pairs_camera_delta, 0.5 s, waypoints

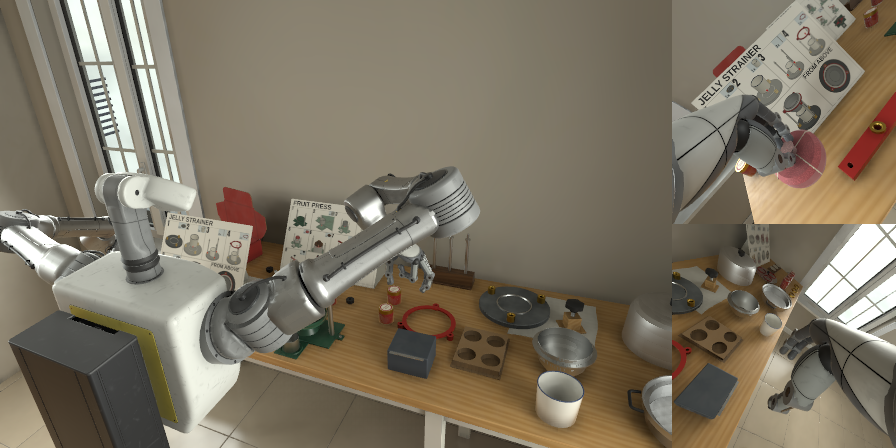R 182 148 1197, 6 90 43, 90 14 -42, 69, tips 12 8 134, 26 93 135, 7 93 135, -11 44 71. L -699 171 1747, 16 85 51, -71 45 -54, 14, tips 16 -34 134, 26 -65 136, 7 -63 135, -11 -47 60. Base. Camera 995, -6 -90 -43

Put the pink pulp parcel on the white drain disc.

R: position x=+0 y=+0 z=+0 rotation rx=+0.1 ry=+0.0 rz=+0.0 grip=-1 thumb thumb_x=+0 thumb_y=+0 thumb_z=+0 index index_x=+0 index_y=+0 index_z=+0 middle middle_x=+0 middle_y=-1 middle_z=+0 ring ring_x=+0 ring_y=+0 ring_z=+0 | L: position x=+155 y=-63 z=-96 rotation rx=-0.1 ry=+2.4 rz=+0.6 grip=-14 thumb thumb_x=+0 thumb_y=-17 thumb_z=-5 index index_x=-2 index_y=+11 index_z=-4 middle middle_x=+0 middle_y=+6 middle_z=-3 ring ring_x=+0 ring_y=+1 ring_z=+0 | base forward=+0 left=+0 turn_left=+0.0
